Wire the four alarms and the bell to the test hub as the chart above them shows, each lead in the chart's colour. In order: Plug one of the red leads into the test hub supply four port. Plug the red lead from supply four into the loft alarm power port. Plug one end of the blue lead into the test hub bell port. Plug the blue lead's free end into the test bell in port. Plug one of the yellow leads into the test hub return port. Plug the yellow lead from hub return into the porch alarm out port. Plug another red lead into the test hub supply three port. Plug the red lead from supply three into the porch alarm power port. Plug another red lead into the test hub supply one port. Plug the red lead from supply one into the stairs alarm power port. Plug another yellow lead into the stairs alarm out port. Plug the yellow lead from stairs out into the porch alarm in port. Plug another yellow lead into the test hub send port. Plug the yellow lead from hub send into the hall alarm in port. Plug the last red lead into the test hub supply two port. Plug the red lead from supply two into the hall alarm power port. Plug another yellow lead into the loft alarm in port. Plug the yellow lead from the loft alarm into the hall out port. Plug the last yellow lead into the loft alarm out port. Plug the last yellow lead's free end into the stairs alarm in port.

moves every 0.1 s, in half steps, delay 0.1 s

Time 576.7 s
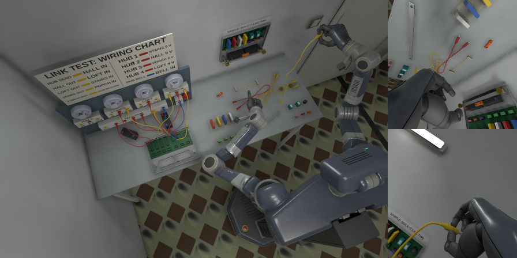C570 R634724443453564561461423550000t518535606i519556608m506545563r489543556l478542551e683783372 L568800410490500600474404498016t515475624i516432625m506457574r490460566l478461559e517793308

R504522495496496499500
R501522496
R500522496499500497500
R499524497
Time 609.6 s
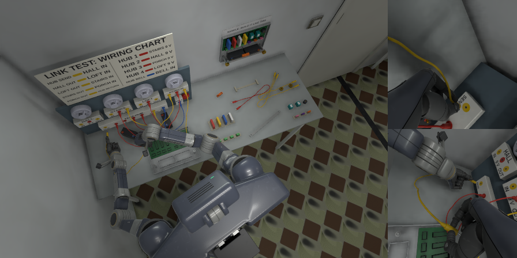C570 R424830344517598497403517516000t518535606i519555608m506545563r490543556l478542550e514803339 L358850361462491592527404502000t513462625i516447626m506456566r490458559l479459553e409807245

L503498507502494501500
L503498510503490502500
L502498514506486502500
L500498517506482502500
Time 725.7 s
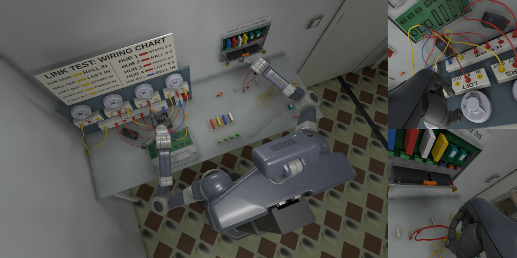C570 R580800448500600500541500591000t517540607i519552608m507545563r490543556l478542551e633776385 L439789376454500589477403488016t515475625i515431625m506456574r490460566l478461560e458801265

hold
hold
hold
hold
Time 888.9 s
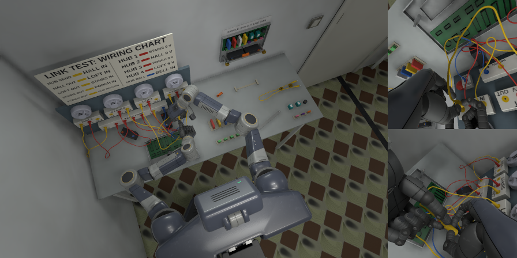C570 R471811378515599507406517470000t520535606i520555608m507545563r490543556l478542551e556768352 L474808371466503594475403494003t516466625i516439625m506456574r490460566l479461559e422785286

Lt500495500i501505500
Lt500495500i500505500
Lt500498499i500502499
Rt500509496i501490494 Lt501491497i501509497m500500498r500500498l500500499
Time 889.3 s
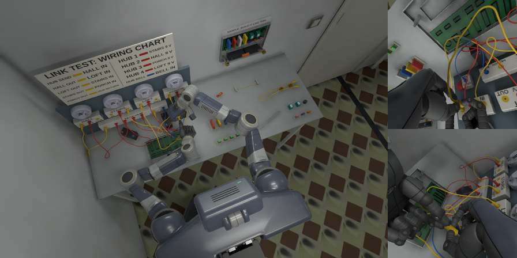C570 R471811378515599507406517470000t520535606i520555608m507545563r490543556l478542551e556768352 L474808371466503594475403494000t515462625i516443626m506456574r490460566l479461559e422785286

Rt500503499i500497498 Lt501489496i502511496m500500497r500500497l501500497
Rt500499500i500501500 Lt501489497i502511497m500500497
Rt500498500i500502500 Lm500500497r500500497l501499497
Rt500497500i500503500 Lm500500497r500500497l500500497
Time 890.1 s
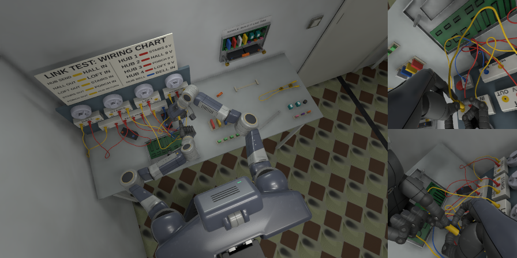C570 R471811378515599507406517470013t519526607i519564608m507544565r490542558l478541552e556768352 L474808371466503594475403494000t515461625i516444626m506456568r490460560l479461554e422785286

Ri499501500m500500506l501499503
Rm500500504r500500504l500500502
R501494503m500500503r500500502l500500502 Lm500499498r500499499l500499499
R498484510r500500502l500499502
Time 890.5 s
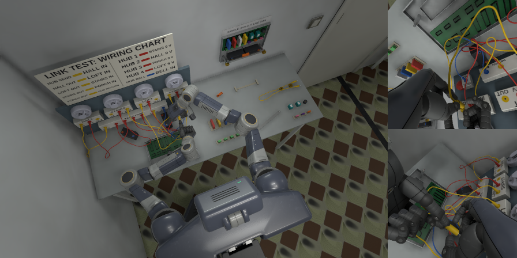C570 R471811378515599507406517470014t517526607i517567608m507543573r490541563l478540556e555767352 L474808371466503594475403494000t515461625i516444626m506456565r490459558l478460552e422785286

R494468519r500500502l501499503
R491456527 L499500497r500498499l500499500
R495458524r500500501 L487500495499500502500
R496468516 L470500490498498504500
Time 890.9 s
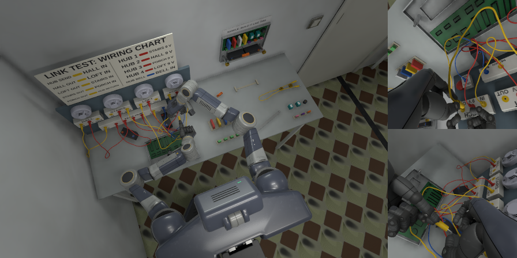C570 R470805383515599507406517470014t517526607i517567608m507544574r490541566l479539559e551763352 L474808371466503594475403494000t515461625i516444626m506455564r490458557l478459551e422785286

R498482506 L445500482497498507500
R500492500 L424502475497498512500
L409502473497498514500
L403504473497498514500
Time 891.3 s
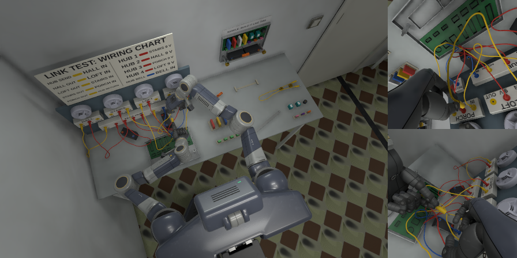C570 R469801386515599507406517470014t517526607i517567608m507544574r490541566l479539560e548760351 L460809367464502593482402495000t515461625i516444626m506455564r490457556l478458552e412783275

L402504470497498514500
R503500497 L404504471497496514500
L404502471497496514500
L404504471495498513500
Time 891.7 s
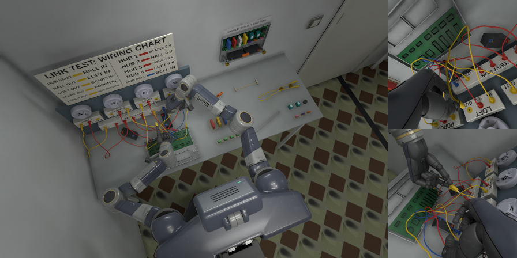C570 R469801385515599507406517470014t517526607i517567608m507544574r490541566l479539560e548760351 L438810361462501593492400498000t515461625i516444626m506455564r490457556l478458552e404778259

L404504471497498514500
L403502473497496514500
L403502473497496514500
L404504471497498514500
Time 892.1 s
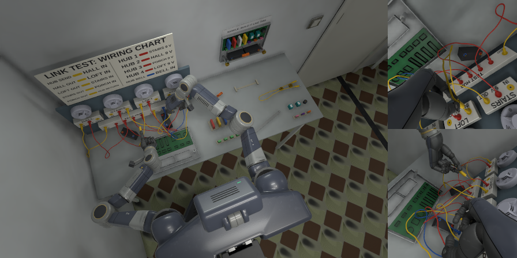C570 R469801385515599507406517470014t517526607i517567608m507544574r490541566l479539560e548760351 L416811355460500592503400501000t515461625i516444626m506455564r490457556l478458552e399772244

L404504471494498515500
L404502471494496515500
L406502472497496514500
L406502472497498514500
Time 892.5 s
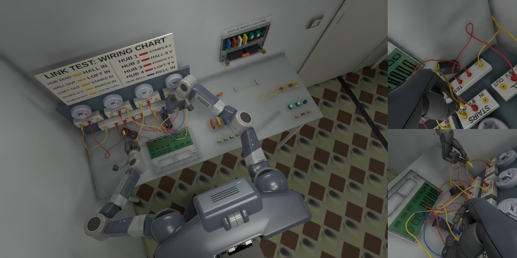C570 R469801385515599507406517470014t517526607i517567608m507544574r490541566l479539560e548760351 L396812349459499591512401504000t515461625i516444626m506455564r490457556l478458552e398767236

L405504474497498514500
L410504478497498512500
L426504495498498510500
L441504517497498507500
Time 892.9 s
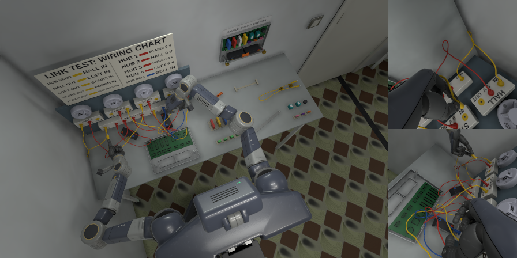C570 R469801385515599507406517470014t517526607i517567608m507544574r490541566l479539560e548760351 L372813344457496590523403507000t515461625i516444626m506455564r490457556l478458552e398762230

L462506540
L475506555
L480508559
L482506553
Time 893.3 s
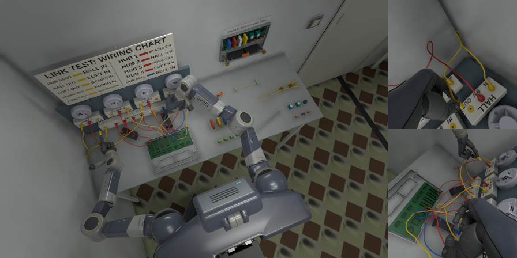C570 R469801385515599507406517470014t517526607i517567608m507544574r490541566l479539560e548760351 L364815352457496590525403508000t515461625i516444626m506455564r490457556l478458552e398762239

L489504537
L493500521
L499498508
hold
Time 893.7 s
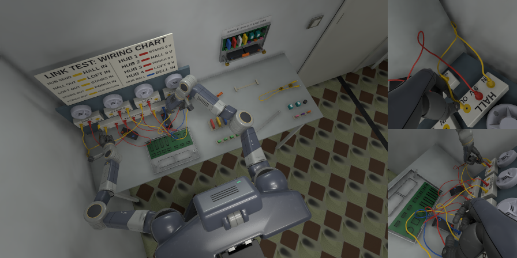C570 R469801386515599507406517470014t517526607i517567608m507544574r490541566l479539560e548760351 L361817361457497590525403508000t515461625i516444626m506455564r490457556l478458552e398761249

L503498499
hold
hold
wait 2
R505498498
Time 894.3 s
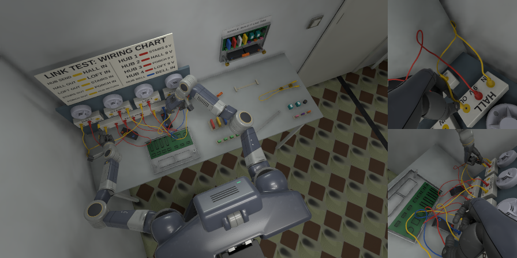C570 R469801385515599507406517470014t517526607i517567608m507544574r490541566l479539560e548760351 L360817361457497590524403508000t515461625i516444626m506455564r490457556l478458552e398761249

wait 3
L501496503500498500500
L500496506498494499500
L498496514498490499500
L501500520496488498500
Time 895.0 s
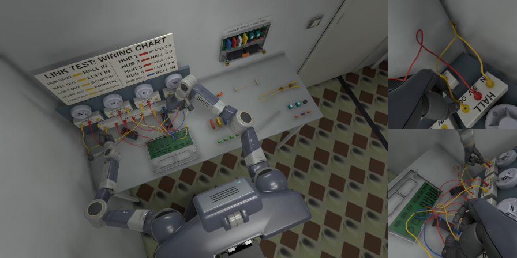C570 R469801385515599507406517470014t517526607i517567608m507544574r490541566l479539560e548760351 L360816362455497589524403509000t515461625i516444626m506455564r490457556l478458552e398761251

L503500519496490498500
L503498514
L500498511
L499498508
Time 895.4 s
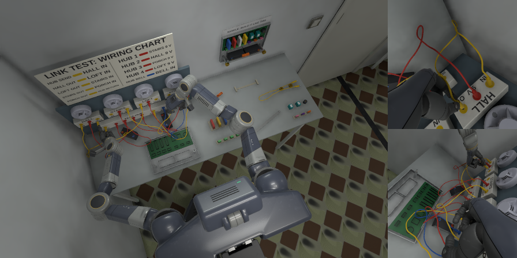C570 R469801386515599507406517470014t517526607i517567608m507544574r490541566l479539560e548760351 L359817367449499586522403513000t515461625i516444626m506455564r490457556l478458552e400761258

L498498506
L502498505
hold
hold
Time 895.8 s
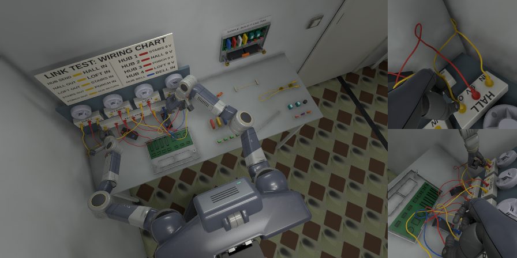C570 R469801385515599507406517470014t517526607i517567608m507544574r490541566l479539560e548760351 L358817367449499586522403513000t515461625i516444626m506455564r490457556l478458552e400761259

hold
R503500499 L503496497
L506496490
L509496484500498500500
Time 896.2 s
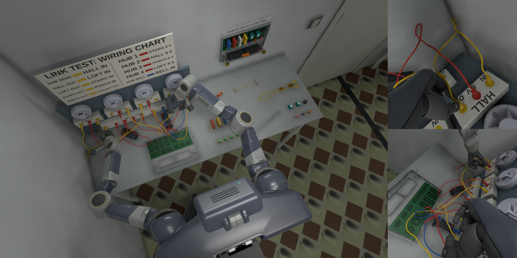C570 R469801385515599507406517470014t517526607i517567608m507544574r490541566l479539560e548760351 L359817367449500586522403513000t515461625i516444626m506455564r490457556l478458552e400761259

L510496480
L508496486
hold
hold
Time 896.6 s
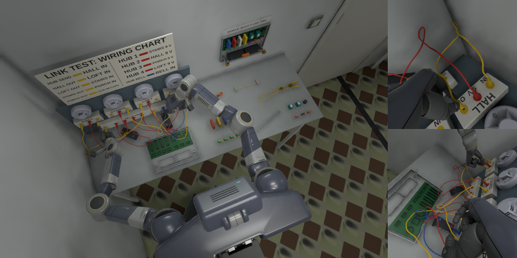C570 R469801385515599507406517470014t517526607i517567608m507544574r490541566l479539560e548760351 L360816365448500586522403513000t515461625i516444626m506455564r490457556l478458552e399761256

hold
L502498501
L499496502500498500500
L500496506
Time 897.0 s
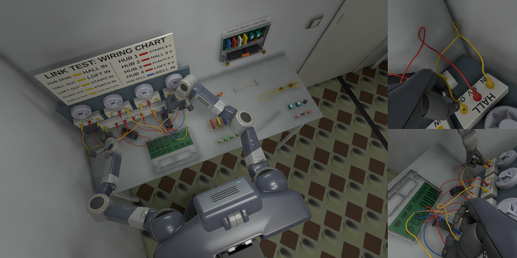C570 R469801386515599507406517470014t517526607i517567608m507544574r490541566l479539560e548760351 L359817365448500586522403513000t515461625i516444626m506455564r490457556l478458552e399761256

L502498512498498499500
L502500512
L498498510
L500498506
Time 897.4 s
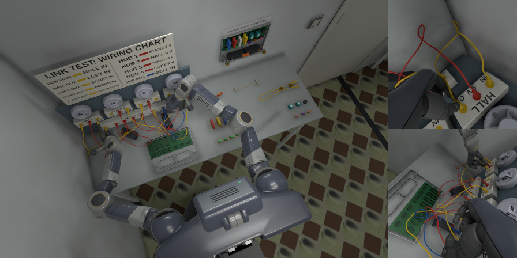C570 R469801385515599507406517470014t517526607i517567608m507544574r490541566l479539560e548760351 L359817367447501585521403514000t515461625i516444626m506455564r490457556l478458552e400760259

L502496505
hold
hold
L500498504
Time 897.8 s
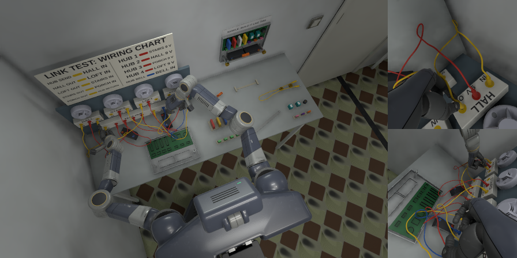C570 R469801385515599507406517470014t517526607i517567608m507544574r490541566l479539560e548760351 L359817368447501585521403514000t515461625i516444626m506455564r490457556l478458552e400761260

hold
L501498503
L506496496
L508496490
